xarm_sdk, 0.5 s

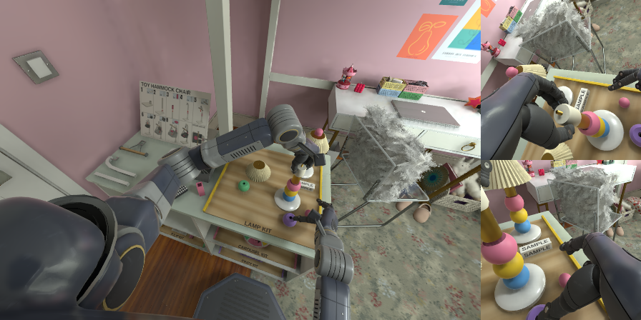R 432 -122 90, 50 45 -74, 73 -67 9, 96, tips 15 -12 123, 24 104 125, 6 106 125, -10 40 66, -22 39 60. L 499 -48 232, -1 0 -100, -73 68 1, 27, tips 16 -25 124, 24 -68 125, 6 -66 125, -10 -40 61, -21 -40 55. Base. Camera 94 37 678, 63 20 -75, 31 -95 1
right.set_servo_cartesian([432.4, -122.0, 89.6, 172.8, -42.0, 52.3])
right.set_gripper_position(850)
right.move_thumb(14.7, -12.3, 123.0)
right.move_index(23.7, 103.7, 125.0)
right.move_middle(6.1, 106.3, 125.4)
right.move_ring(-9.8, 40.1, 65.7)
right.move_little(-21.6, 38.9, 59.8)
left.set_servo_cartesian([498.7, -47.7, 232.1, 179.5, -0.1, -132.9])
left.set_gripper_position(242)
left.move_thumb(16.1, -24.6, 124.2)
left.move_index(23.5, -68.3, 125.2)
left.move_middle(6.4, -65.5, 125.1)
left.move_ring(-9.6, -39.8, 60.8)
left.move_little(-20.7, -39.6, 55.0)
base.move(0.0, 0.0, 0.0)

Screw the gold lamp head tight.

right.set_servo_cartesian([432.0, -121.7, 89.3, 172.8, -42.0, 52.3])
right.move_thumb(14.8, -12.3, 123.0)
right.move_index(24.1, 105.3, 124.9)
right.move_middle(6.2, 106.5, 125.4)
right.move_ring(-10.3, 40.4, 65.6)
right.move_little(-21.7, 39.0, 59.5)
left.set_servo_cartesian([497.7, -47.0, 232.0, 180.4, -0.1, -194.7])
left.set_gripper_position(111)
left.move_thumb(14.2, -34.0, 122.2)
left.move_index(22.8, -61.6, 123.9)
left.move_middle(6.3, -60.1, 123.6)
left.move_ring(-9.6, -40.8, 56.9)
left.move_little(-20.9, -40.3, 52.3)
base.move(-0.2, 0.2, 0.0)
